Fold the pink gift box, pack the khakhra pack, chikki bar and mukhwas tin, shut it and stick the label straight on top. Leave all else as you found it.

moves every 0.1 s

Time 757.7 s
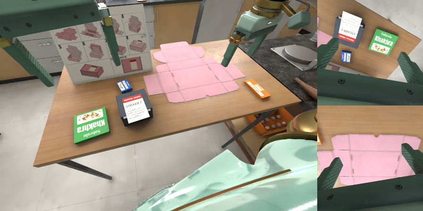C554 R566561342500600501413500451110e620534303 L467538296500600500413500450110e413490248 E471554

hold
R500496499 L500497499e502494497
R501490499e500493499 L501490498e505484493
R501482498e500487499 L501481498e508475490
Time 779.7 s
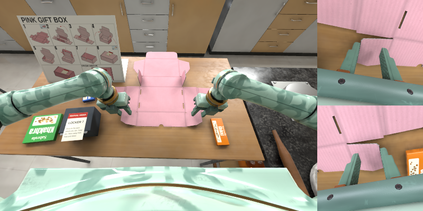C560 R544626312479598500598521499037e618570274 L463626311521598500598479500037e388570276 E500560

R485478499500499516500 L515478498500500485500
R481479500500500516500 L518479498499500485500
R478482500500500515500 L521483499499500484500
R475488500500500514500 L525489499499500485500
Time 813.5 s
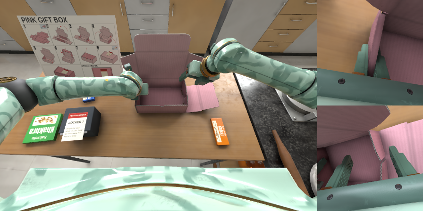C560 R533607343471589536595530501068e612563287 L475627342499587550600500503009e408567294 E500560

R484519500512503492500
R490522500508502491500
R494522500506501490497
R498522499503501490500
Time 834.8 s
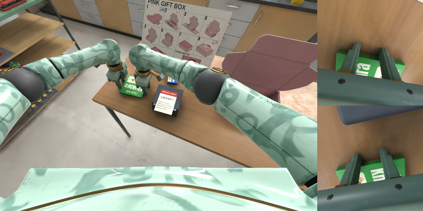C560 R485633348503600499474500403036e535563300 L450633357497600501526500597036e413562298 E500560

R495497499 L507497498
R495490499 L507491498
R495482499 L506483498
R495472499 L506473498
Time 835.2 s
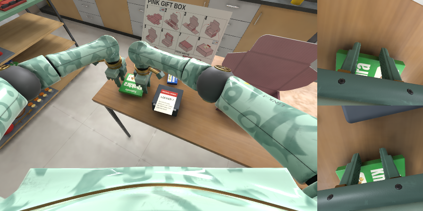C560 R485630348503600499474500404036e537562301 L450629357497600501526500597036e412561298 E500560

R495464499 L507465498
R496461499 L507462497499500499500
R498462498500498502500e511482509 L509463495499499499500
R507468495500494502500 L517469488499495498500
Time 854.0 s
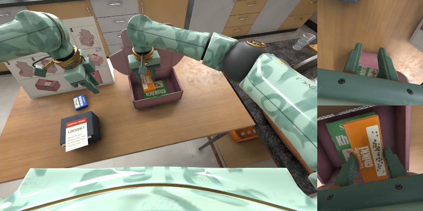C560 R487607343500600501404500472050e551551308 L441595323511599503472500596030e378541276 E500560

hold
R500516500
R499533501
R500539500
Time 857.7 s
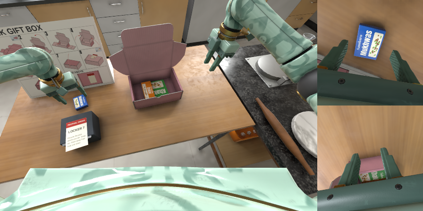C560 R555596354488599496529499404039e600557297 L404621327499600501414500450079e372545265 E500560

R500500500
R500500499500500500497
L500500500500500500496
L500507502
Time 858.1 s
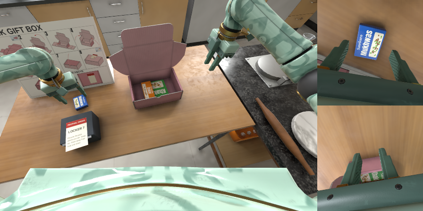C560 R555596354488599496528500404033e600557297 L404621327499600501414500450076e372545265 E500560

L500514505
L500518504
L499518501
R500499500500500500497 L500515499
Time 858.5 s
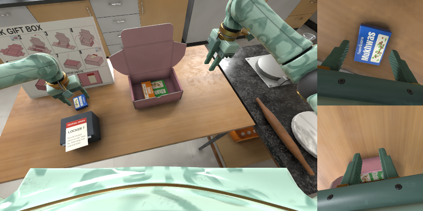C560 R555596354488599496528500404033e600557297 L404629328499600501414500450075e374548267 E500560

L500512499
L500507499
hold
hold
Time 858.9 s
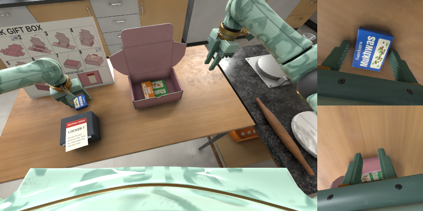C560 R555596354488599496528500404030e600557297 L404632328499600501414500450075e374550268 E500560

L500499500500501500497
hold
L500499500500500500497
L500499499500499500497
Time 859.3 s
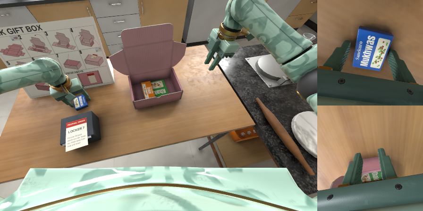C560 R555596354488599496528500404030e600557297 L404632328499600501413500450069e374550268 E500560

L500499499500500500497
L500500499500500500497
L500500500500500500497
L500500500500500500497
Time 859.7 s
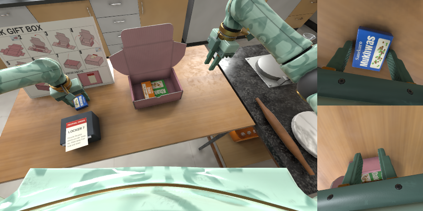C560 R555596354488599496528500404030e600557297 L404632328499600501413500450063e374550268 E500560

L500499500500500500497
L500499499500500500497
L501499499500500500497
L500500499500500500497
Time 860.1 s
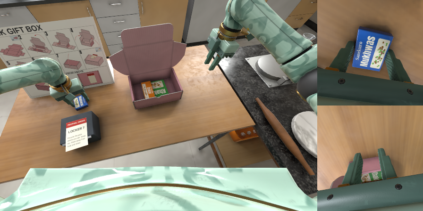C560 R555596354488599496528500404030e600557297 L404632328499600501413499450057e374550268 E500560

L500500500500500500497
L500499500500500500497
L500499500501500500497
hold
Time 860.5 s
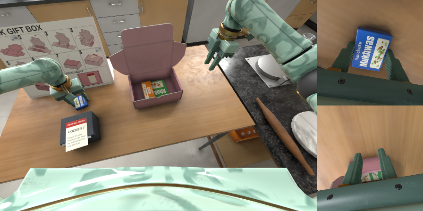C560 R555596354488599496528500404030e600557297 L404632328499600501413500450055e374550268 E500560

L500498499500500500497
L500488499
L500474499
R500499499 L502459496e493481493
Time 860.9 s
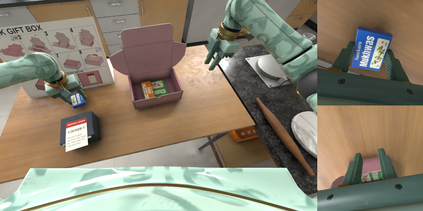C560 R555596354488599496528500404030e600557297 L404624328499600501413500450054e373548267 E500560

L506451494
L520456495500502500500
L535467498499503500500
L547482502499504500500
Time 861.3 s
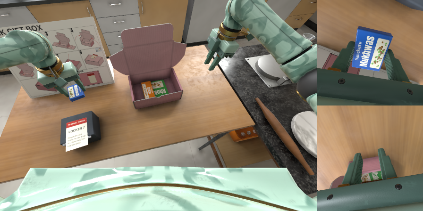C560 R555596354488599496528500404030e600557297 L415607327499600501412500453054e373541267 E500560

L554494505500505500500
L557499506500506500500
L556499506500505500500
L555499507500504499500
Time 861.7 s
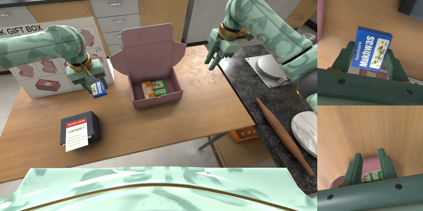C560 R555596354488599496528500404030e600557297 L439607330499600501408499460054e383541282 E500560

L555500509500504499500
L555500512500504499500
L555499513500504500500
L555499514501504500500
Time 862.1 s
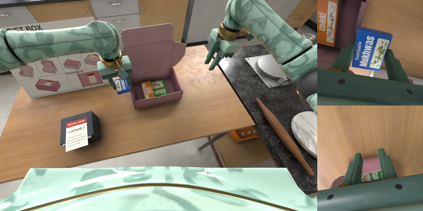C560 R555596354488599496528500404030e600557297 L464607336499600501406499466054e401542297 E500560

L554499514501503499500
L553499515500502499500
L553499516500503500500
L553500516501503500500
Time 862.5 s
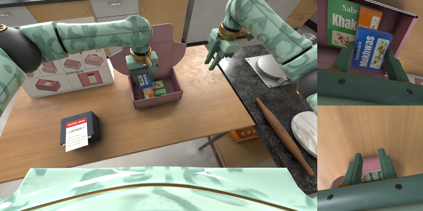C560 R555596354488599496528500404030e600557297 L488607343499600500405499470054e423543306 E500560

L552500515501502499500
L542499512501502499500
L529499509
L514499505501501499500
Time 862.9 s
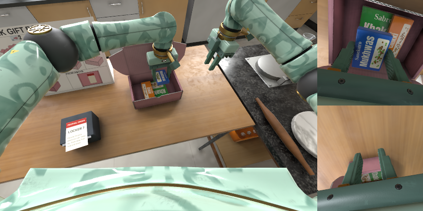C560 R555596354488599496528500404030e600557297 L504607348499600501404499472054e443544308 E500560

L504500502
hold
L499499500
hold
hold
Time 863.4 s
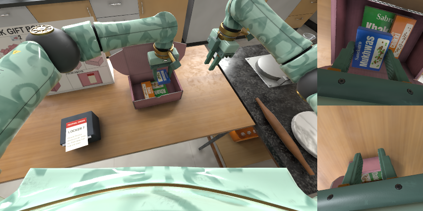C560 R555596354488599496528500404030e600557297 L504607348500600501404500472054e444544308 E500560

L499499500
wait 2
L500515502
L501532503
L501539501
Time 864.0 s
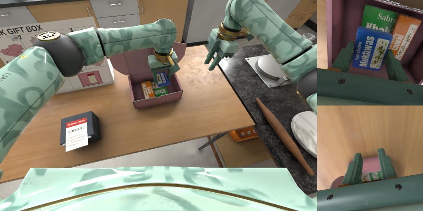C560 R555596354488599496528500404030e600557297 L504612349500600501404500472054e446548308 E500560

L501537500
L500528499
L500518499501500500514
L500509500
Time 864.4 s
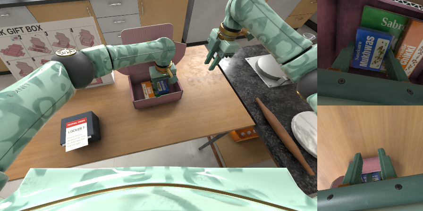C560 R555596354488599496528500404030e600557297 L504626349500600501404500472054e449556306 E500560

L500503500500500500500
hold
hold
L500499499
R500500499500500501510 L500497499
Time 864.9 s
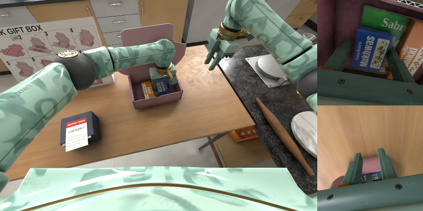C560 R555596354488599496528500404030e600557297 L504628349500600501404500472068e449556305 E500560

R499499498500502504500 L500487499
R498498498499503506500 L500473500
R498498497499503507500 L499457500500501500500
R498499497499504508500 L497448498501504499500
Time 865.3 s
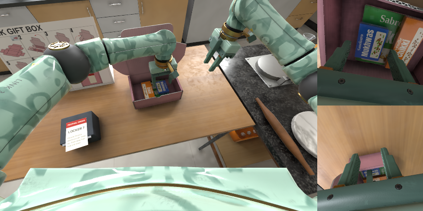C560 R554595354480598496525501403040e602559296 L504617349500600502404500473068e446550307 E500560

R498498497499504509500 L492451491506514495500
R498498497499503508500e504508494 L487458484511524491500
R497498496499503508500 L482466480512530489500
R497499497498503508500 L481471479513532489500
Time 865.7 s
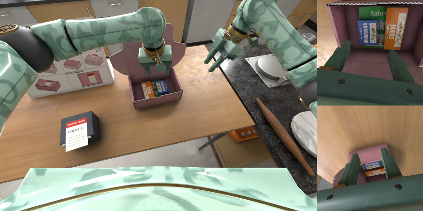C560 R553595352468594495519502402040e604562293 L499598344513598514401513505068e426544307 E500560

R499499497498503508500 L483472479513532489500
R499499497499504508500 L483473480513532489500
R498498497499504508500 L482474482513532489500
R498498497499503508500 L481474483513532489500
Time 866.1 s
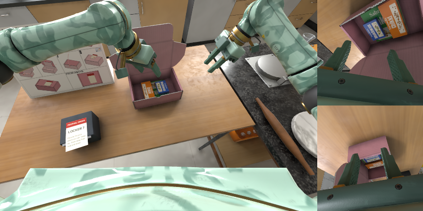C560 R552595351456590495514501401040e606564290 L492586335538590522418522554068e404547298 E500560

R498498497499503508500 L481475486514532488500
R498498497499504508500 L480477491514532488497
R498499497499504508500 L477479500513532489500
R498499497499503508500 L476482511513531489497
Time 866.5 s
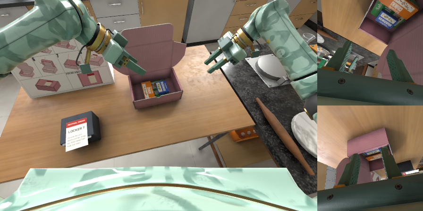C560 R552594350446584496509501400040e608566287 L484576331559579517452518586065e389552287 E500560

R498499498498503508500 L474488528512528490500
R498499498498503508500 L474495540511524492497
R499499497499503508500 L480499537508518494500
R499498497499503508500 L486500527505511496497
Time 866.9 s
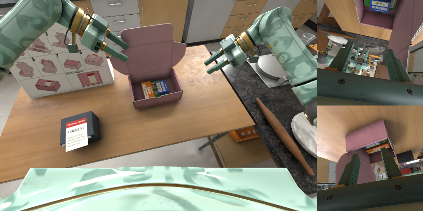C560 R551594349435576497504499400040e610569284 L472572345574567501494505600059e392555287 E500560

R499498498499502505500 L493500514503505498500
L498500504501502500497
hold
L500500499501499500497
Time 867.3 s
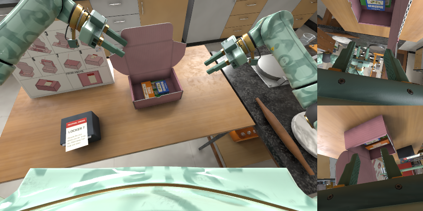C560 R551594349432573498502498400040e610570283 L470572349575566499499503600053e394555289 E500560

hold
L500500499500500500497
hold
L500499500500500500497
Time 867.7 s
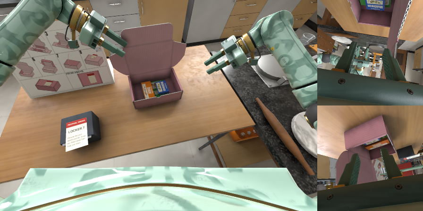C560 R551594349432573498502498400040e610570283 L470572349576566499499502600047e394555289 E500560

R500499499
R500494499501500500500e502494498 L500494499500500501497e502496500
R500486499e503483497 L500486499e504490499
R500478499e502474498 L500478498501500500497e505485498
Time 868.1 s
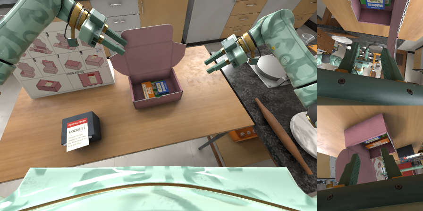C560 R550593349432573498502499400040e611568283 L470571350575566499499502600041e394554289 E500560

R500475498e501471498 L500475498e506482498
R500475499e500472498 L500475499e506480498
R501479500e498476498 L500479500e506481498
R500483500e497478498 L500483501499500500500e506482498
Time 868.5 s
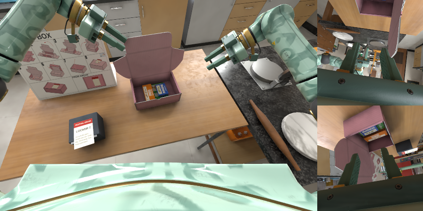C560 R551591353432573498502499400040e611565286 L469570353575566500499501600038e397555292 E500560

R500488500e497481498 L500489500e506485498
R500496500e498490499 L500496500500500500497e504494498
hold
hold
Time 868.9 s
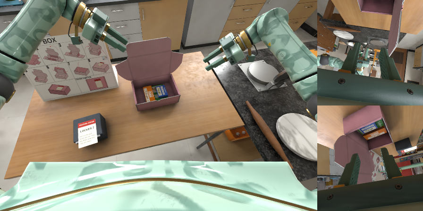C560 R550594355432573498502499400040e610566288 L469573355575566499499502600035e399558293 E500560

hold
hold
hold
hold
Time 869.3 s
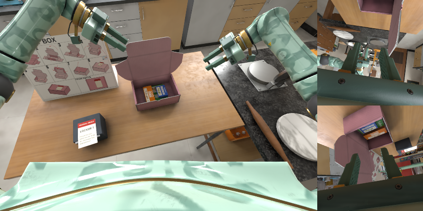C560 R550594355432573498502499400040e610566288 L469572355575566499499502600035e398558293 E500560

hold
B501496506
B504486520
B508473537
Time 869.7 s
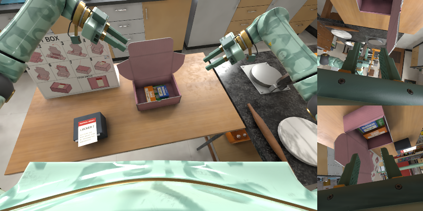C560 R551594355432573498502499400040e610566286 L470572355575566499499502600035e399558295 E500560

B511463550
B513457558
B513457559
B511463551
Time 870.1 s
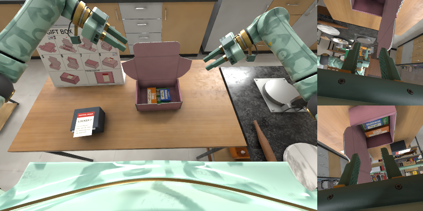C560 R550594355432573498502499400040e609566287 L469572355575566499499502600035e398558293 E500560

B508473537
B504486520
hold
L498499498
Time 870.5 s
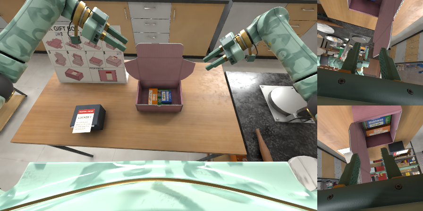C560 R550594355432573498502499400040e610566288 L469572355575566499499502600035e398558293 E500560

hold
hold
R500502503 L503501503
R493509521500501499500 L513511520500501501500
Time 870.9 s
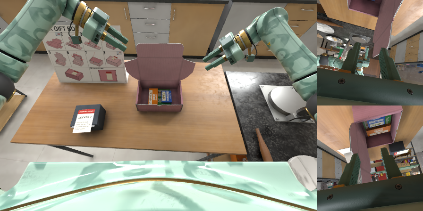C560 R550595357432573498502499400040e609566288 L470573357575566499499502600035e399558294 E500560

R487515536499502498500 L522519536
R490512528 L518515528500500501500
R496504510 L507506510
hold
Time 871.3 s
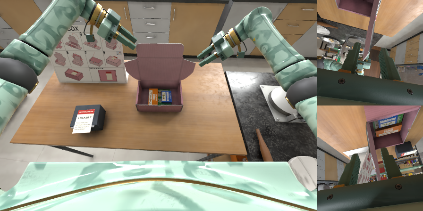C560 R546599365433574498501497400040e599565295 L476578366574567498500503600035e411557300 E500560

L499498497501500500500
hold
hold
L500499500
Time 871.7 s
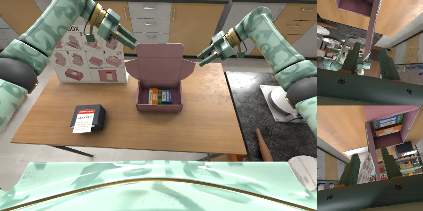C560 R546599365433574498500498400040e599565295 L476578366574567499500502600035e411557300 E500560

R498502499 L502500499
R494506501499500500500 L507505501499500500500
R490510502 L510510502
R489512501 L512511501
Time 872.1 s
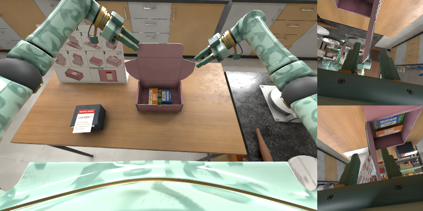C560 R543602366433574497500497400040e597566296 L479581367574567498500503600035e413558301 E500560

R490512499 L512509499
R491509498 L509507498
R494506499500500500460 L506505498500500500465
R496503500 L504502499
